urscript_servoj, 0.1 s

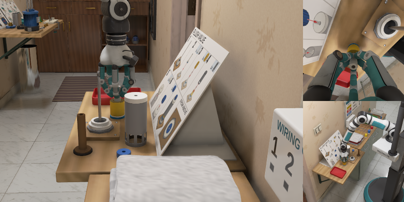R joints -38 61 96 0 23 -132, 477 320 821, 0 0 -100, -99 17 0, 17, tips 0 -16 147, 15 -5 147, 10 14 147, -10 14 147, -16 -5 147. Torso joints 823. Camera 758 -690 1157, -16 93 -33, 98 18 2
servoj([-0.6546, 1.0578, 1.6754, -0.0086, 0.4042, -2.3114])
rq_move(227)
set_thumb([0.000, -0.016, 0.147])
set_index([0.015, -0.005, 0.147])
set_middle([0.010, 0.014, 0.147])
set_ring([-0.010, 0.014, 0.147])
set_little([-0.016, -0.005, 0.147])
set_torso([0.823])

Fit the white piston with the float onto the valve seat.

servoj([-0.6547, 1.0305, 1.6931, -0.0087, 0.4157, -2.3183])
rq_move(255)
set_thumb([0.000, -0.002, 0.139])
set_index([-0.002, 0.001, 0.135])
set_middle([-0.001, -0.002, 0.135])
set_ring([0.002, -0.002, 0.135])
set_little([0.002, 0.001, 0.136])
